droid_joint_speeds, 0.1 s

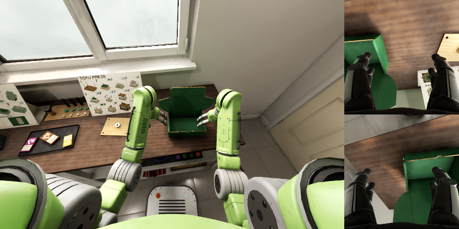R joints 5 -29 79 71 124 143 32, 475 -231 166, 18 -1 -98, 6 100 0, 126, tips 18 -74 146, 18 74 146, -18 74 147, -18 -74 147. L joints -13 -15 64 75 114 152 35, 495 108 166, 18 -1 -98, 7 100 1, 126, tips 19 74 147, 18 -74 147, -18 -74 146, -18 74 146. Torso joints 730. Base. Head 0 54. Camera 105 -2 767, 59 0 -81, 0 -100 0

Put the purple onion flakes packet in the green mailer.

[0.02, 0.02, -0.01, -0.01, 0.01, -0.01, -0.01, 0.00, 0.000, 0.000, 0.000, 0.000, 0.000, 0.000, 0.000, 0.000, 0.000, 0.000, 0.000, 0.000, -0.01, 0.02, -0.01, -0.02, -0.01, 0.00, 0.01, 0.00, 0.000, 0.000, 0.000, 0.000, 0.000, 0.000, 0.000, 0.000, 0.000, 0.000, 0.000, 0.000, 0.000, -0.061, 0.290, -0.17, 0.00, 0.00]
